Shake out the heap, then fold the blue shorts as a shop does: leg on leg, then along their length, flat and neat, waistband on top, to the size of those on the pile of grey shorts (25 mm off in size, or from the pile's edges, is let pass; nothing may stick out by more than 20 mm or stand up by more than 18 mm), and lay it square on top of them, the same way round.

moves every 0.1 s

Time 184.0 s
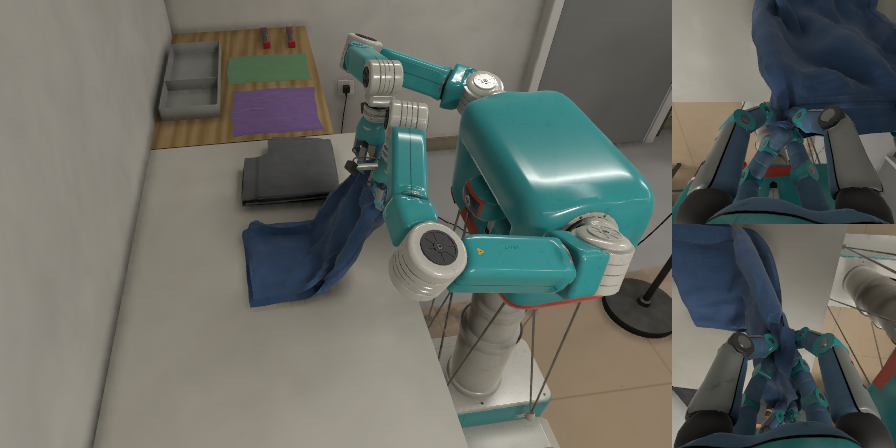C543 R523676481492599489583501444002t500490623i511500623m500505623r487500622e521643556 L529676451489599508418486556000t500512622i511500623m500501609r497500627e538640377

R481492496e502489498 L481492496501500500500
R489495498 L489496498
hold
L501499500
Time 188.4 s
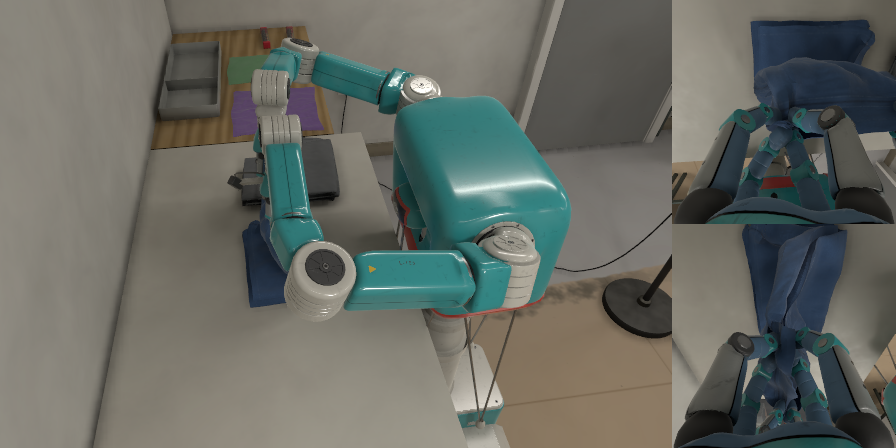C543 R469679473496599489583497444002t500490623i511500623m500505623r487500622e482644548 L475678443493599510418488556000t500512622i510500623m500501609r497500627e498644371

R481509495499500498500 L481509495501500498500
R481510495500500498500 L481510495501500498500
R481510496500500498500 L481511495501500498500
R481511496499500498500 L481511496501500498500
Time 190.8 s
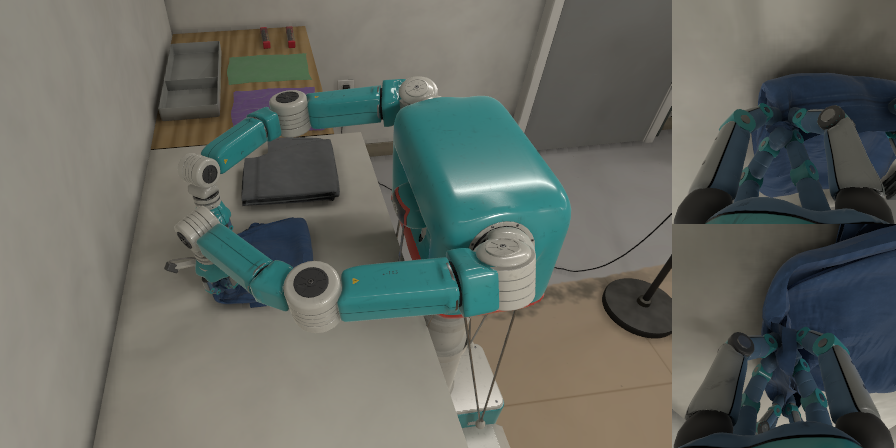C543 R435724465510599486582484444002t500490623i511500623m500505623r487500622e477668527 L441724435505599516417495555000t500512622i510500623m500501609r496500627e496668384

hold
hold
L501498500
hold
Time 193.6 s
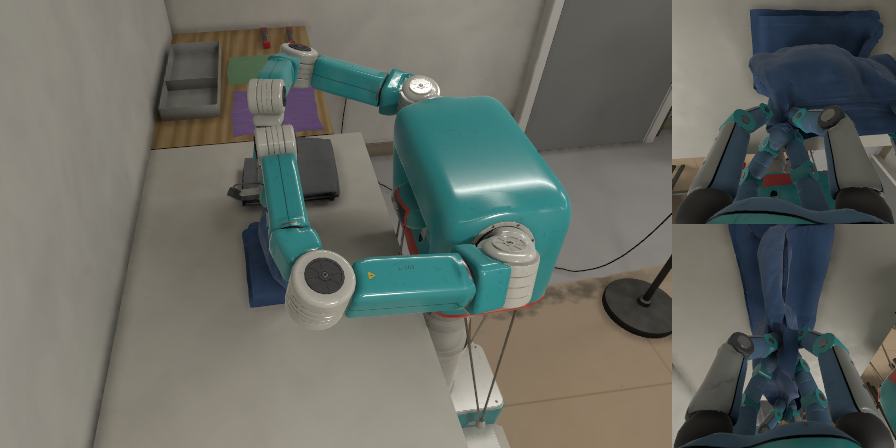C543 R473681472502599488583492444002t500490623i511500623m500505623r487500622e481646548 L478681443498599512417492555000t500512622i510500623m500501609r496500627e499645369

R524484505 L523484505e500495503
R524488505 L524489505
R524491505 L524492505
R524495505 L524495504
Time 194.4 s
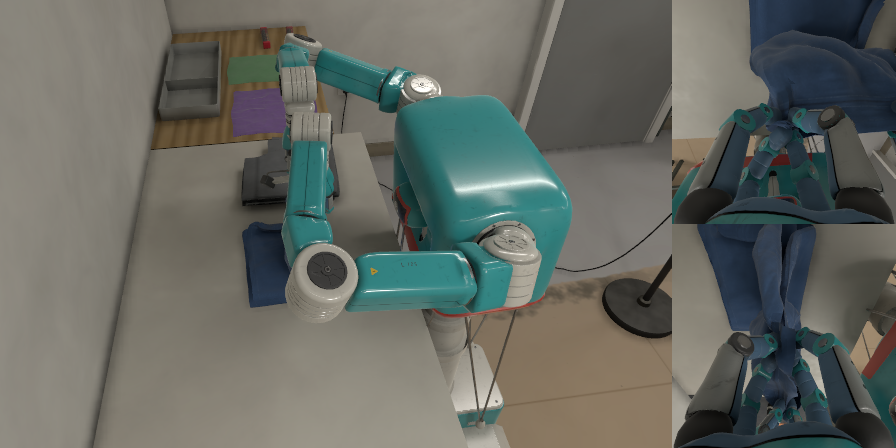C543 R486678475502599488583492444002t500490623i511500623m500505623r487500622e483643551 L492678445498599512417492555000t500512622i510500623m500501609r496500627e499644370

R484514496 L484514496
R484515496 L485515496
R484516496 L484516496
R483516496500500498500 L483517496500500499500
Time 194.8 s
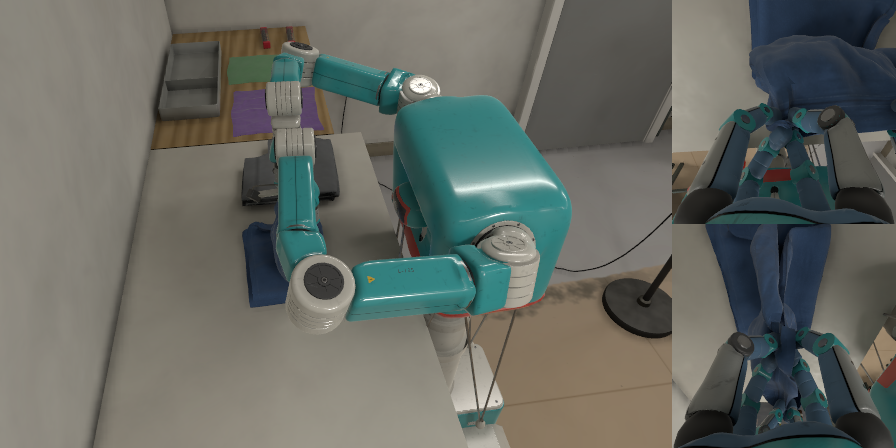C543 R479685473502599488583492444002t500490623i511500623m500505623r487500622e482647550 L485685444498599512417492555000t500512622i510500623m500501609r496500627e498648368

R482517496500500497500 L482517496501500497500
R482518496500500496500 L482518496502500495500
R482519497500500495500 L482518497502500494500
R482519496500500494500 L482519497501500494500
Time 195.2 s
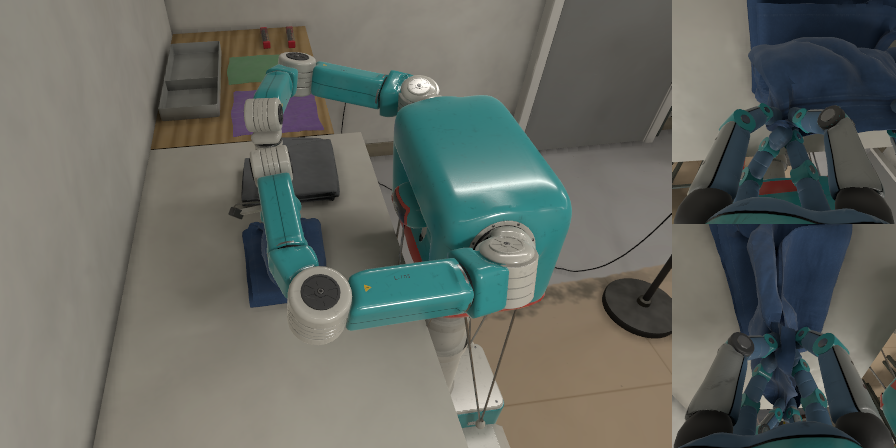C543 R471694472508599488582486444002t500490623i511500623m500505623r487500622e480653548 L477693442506599514417497555000t500512622i510500623m500501609r496500627e498655368

R481519496500500494500 L481519496501500495500
R481519496500500494500 L481519496502500495500
R482519497500501494500 L481519496502500495500
R482519497500500494500 L482519496502500494500
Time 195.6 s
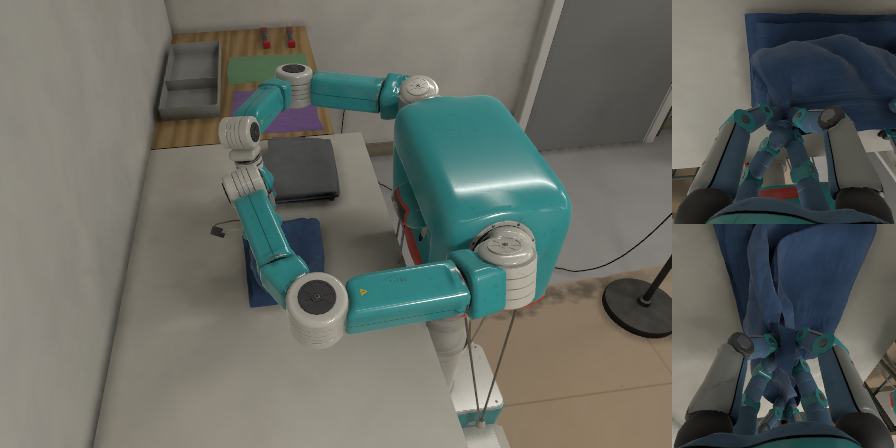C543 R463703470518598488580479444002t500490623i511500623m500505623r487500622e479659543 L468702440514598516417503555000t500512622i510500623m500501609r496500627e497660370

R482518496500500494500 L482519496502500495500
R483518496 L483519496501500497500
R484518496 L484519497
R485518497 L485517497
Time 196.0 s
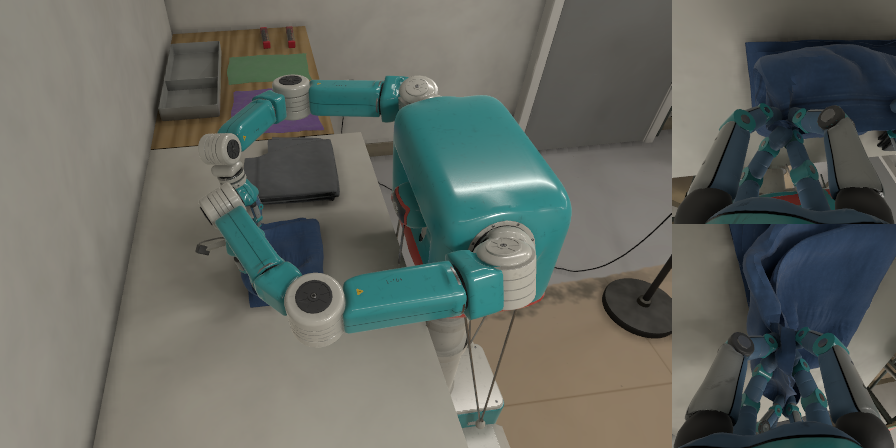C543 R455711468524596488579474444002t500490623i511500623m500505623r487500622e478663537 L461711439520596518417507555000t500512622i510500623m500501609r496500627e497665374

R485517497 L485517497
R486517497 L485517497
R487516497 L486516498
R487515498 L488515498
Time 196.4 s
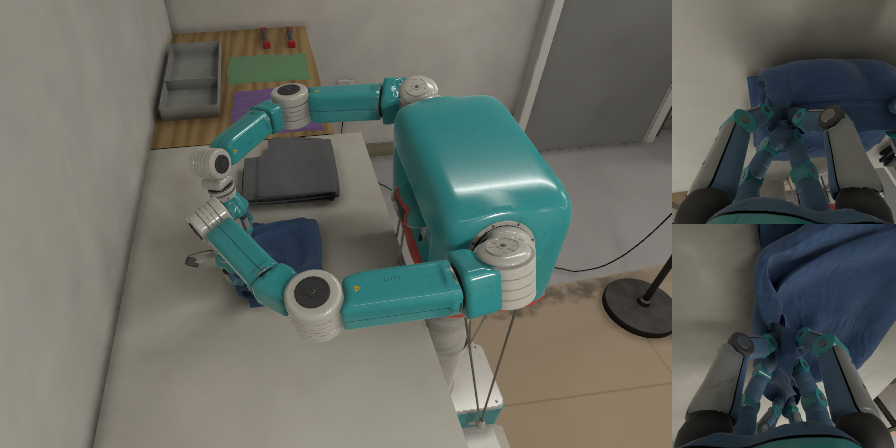C543 R448719467523597488579474444002t500490623i511500623m500505623r487500622e478667533 L454719437520596518417507555000t500512622i510500623m500501609r496500627e497668379

R489513498 L489513498
R494507499 L493507498
R498501499
L501499500
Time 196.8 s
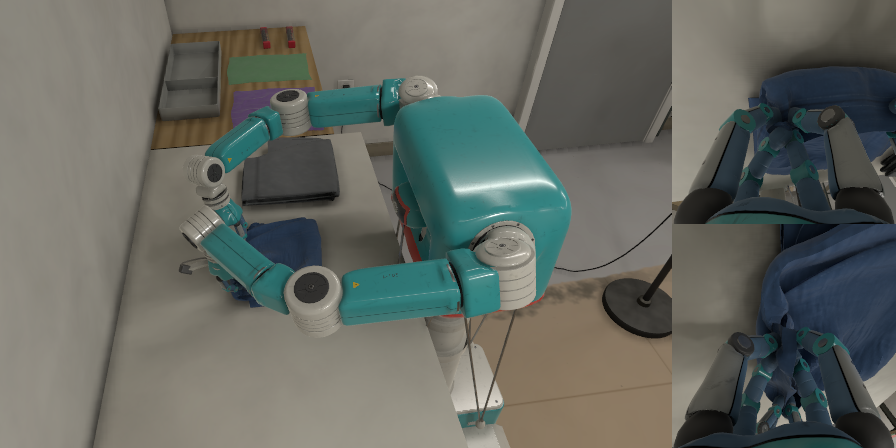C543 R445724467523597488579474444002t500490623i511500623m500505623r487500622e478669530 L451723437519597518417507556000t500512622i510500623m500501609r496500627e496669382

hold
hold
L501498500
R500499500 L500499500
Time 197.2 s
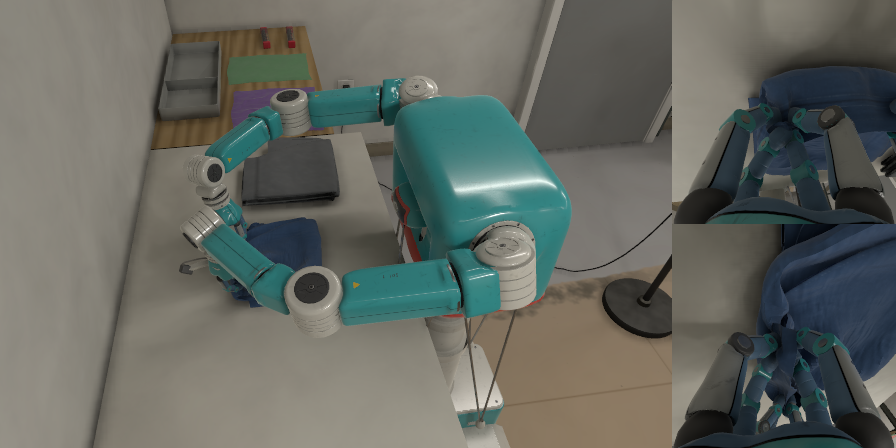C543 R445723466523597488579474444002t500490623i511500623m500505623r487500622e478668529 L451723437519597518417506556000t500512622i510500623m500501609r496500627e496669382

R497501499 L496501499500500501500
R494503499500500501500 L493502499
R492503498 L492503499500500501500
R492504498 L492504499
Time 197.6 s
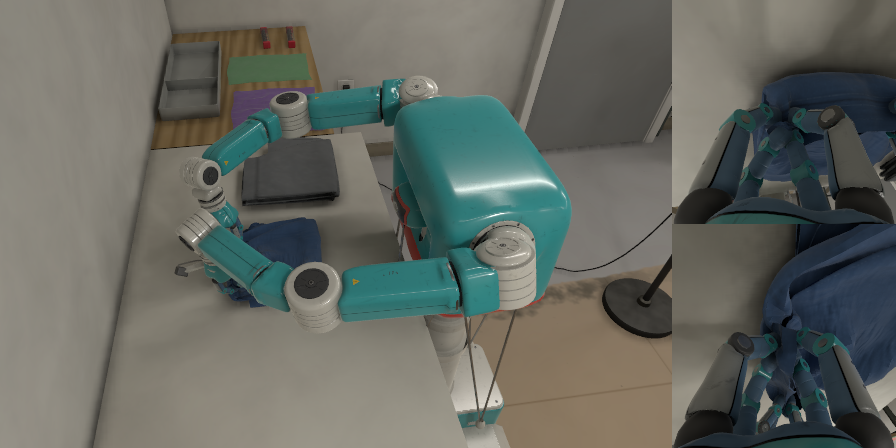C543 R442725466522597488579475444002t500490623i511500623m500505623r487500622e477669527 L447725436518597518417506555000t500512622i510500623m500501609r496500627e496670384

R492505498500500501500 L492505498500500501500
R492505499 L492505498
R492504498 L492505499500500501500
R493504498 L492504498
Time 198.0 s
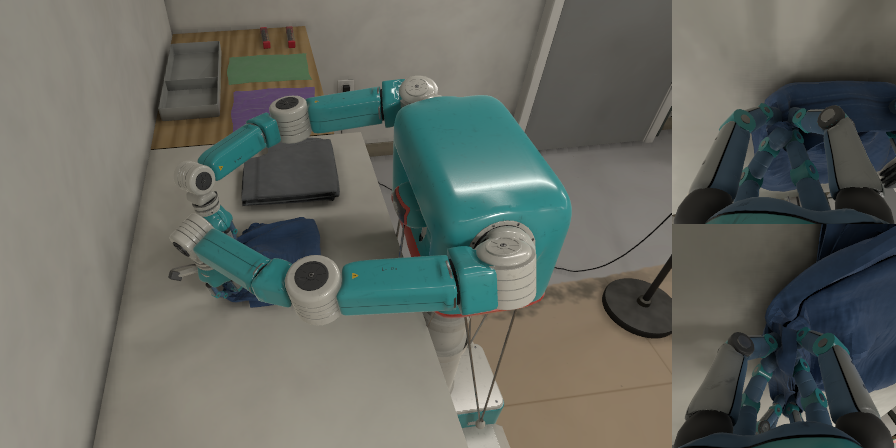C543 R438728465522597488579476444002t500490623i511500623m500505623r487500622e478670523 L444728435517597518417505555000t500512622i510500623m500501609r496500627e496670388

R494504498 L493504499
R495503500 L495503499
hold
hold
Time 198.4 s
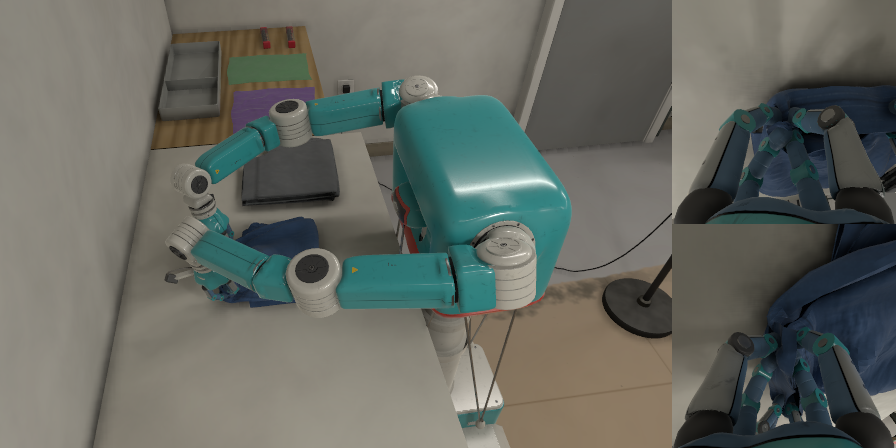C543 R436729465522597488579476444002t500490623i511500623m500505623r487500622e478670520 L442729435517597518417505556000t500512622i510500623m500501609r496500627e497670393

hold
hold
R501499500t500524482i468500472m500467469r530500476 Lt500477484i466500471m500502500r542500462
Rt500505493i487500489m500489488r512500491 Lt500494495i487500489m500487508r522500483
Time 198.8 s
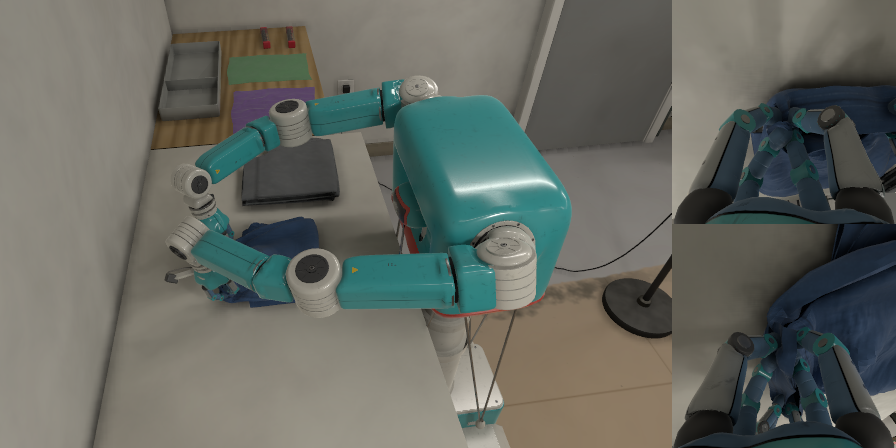C543 R436729465521597488579476444002t500490623i511500623m500505623r487500622e478670520 L442729435517597518417505555000t500512622i510500623m500501610r496500627e497670392

Rt500482500i515500499m500519499r487500500 Lt500516501i515500500m500470513r497500495
Rt500476501i525500501m500531501r477500502 Lt500524501i526500500m500463513r468500498
Rt500472502i529500502m500535502r474500503 Lt500526502i528500501m500462511r465500497
Rt500485501i519500502m500523501r483500502 Lt500514501i521500501m500471504r467500498
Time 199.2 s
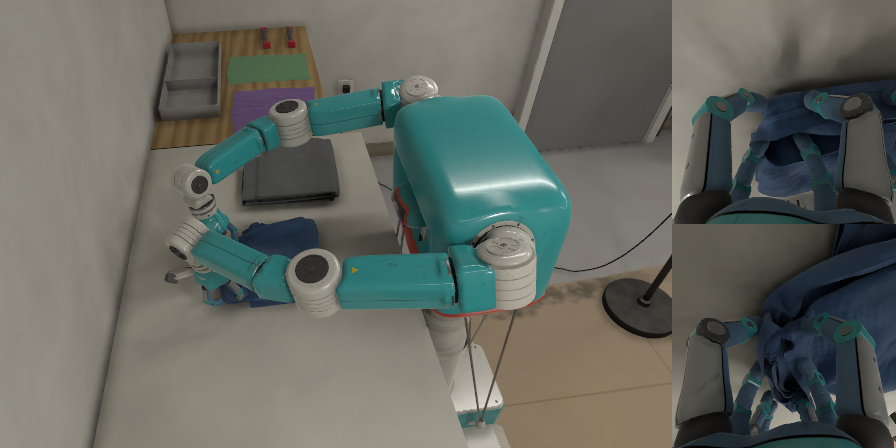C543 R436730465522597488579476444055t500465623i533500623m500533623r466500623e478670520 L442729435517597518417505555057t500536623i534500623m500466623r472500624e497670392

Rt500495500i507500500m500509500r493500500 Lt500504500i508500500m500487501r485500498
Rm500501500r499500500 Lt500499500i501500500m500494500
Ri498500500m500498500r503500500 Lm500499500r500500501
Rt500507499i490500498m500490498r511500498 Lm500501500
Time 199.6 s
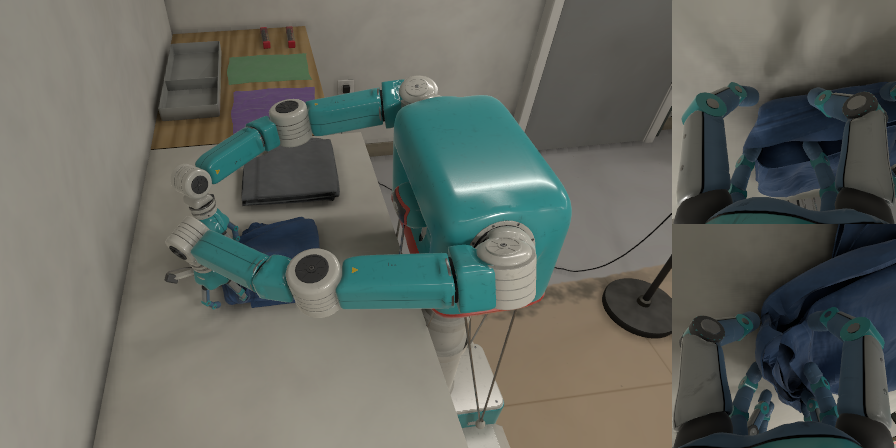C543 R436730465522597488579476444061t500463623i536500623m500537623r464500623e478670520 L442729435517597518417505555066t500537623i538500623m500457624r463500623e497670392

Rt500512497i483500496m500483496r518500495 Lm500502500
Rr515500496 Lm500503500
Rt500506499i492500499m500492499r508500499 Lm500503500
Ri499500501m500499501r501500501 Lm500504500
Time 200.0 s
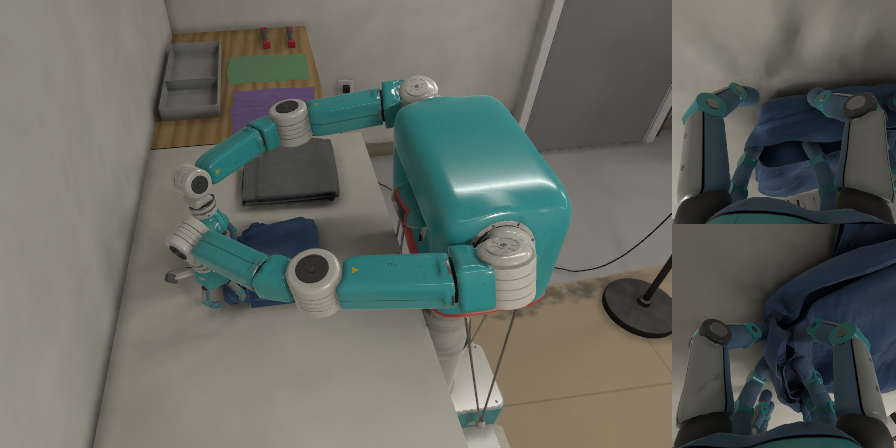C543 R436730465522597488579476444035t500474621i521500620m500522620r479500620e478670520 L442729435517597518417505555063t500537623i537500623m500461624r464500623e497670392

Rt500500502m500502502r498500502
Ri502500502
Rm500502501r498500501
Rm500501501r499500501
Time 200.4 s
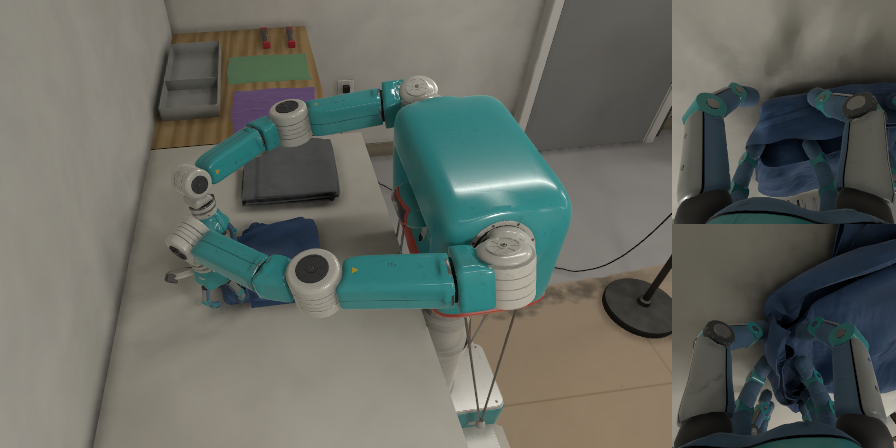C543 R436730465522597488579476444037t500474622i524500622m500524622r477500622e478670520 L442729435517597518417505555060t500537623i537500623m500463624r464500624e497670392

Rt500499500i502500500m500502501r498500501
Rt500494501i507500501m500507501r492500501
Rt500488501i514500501m500513501r486500501
Rt500486501i516500501m500515501r484500501
